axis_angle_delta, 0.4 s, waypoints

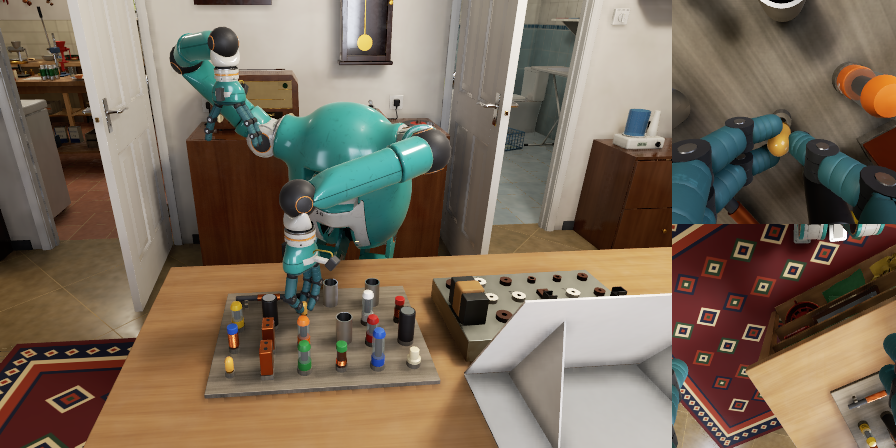R 301 -219 314, 0 0 -100, 0 100 0, 126, tips 0 -75 146, 12 74 147, -12 74 147. L 612 111 66, 0 0 -100, 98 -19 0, 3, tips 0 11 145, 12 -9 146, -12 -10 147. Base. Camera 1334 443 610, -86 -31 -41, -34 94 0

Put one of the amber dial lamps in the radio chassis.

right position: 0.0 0.0 0.0
left position: -2.6 4.1 5.6; rotation: 0.00 -0.01 1.00 14.4; gripper: 0.0; thumb: 0.0 -1.1 -0.6; index: 0.0 0.9 -0.3; middle: 0.0 1.1 -0.4
base: 0.0 0.0 0.0
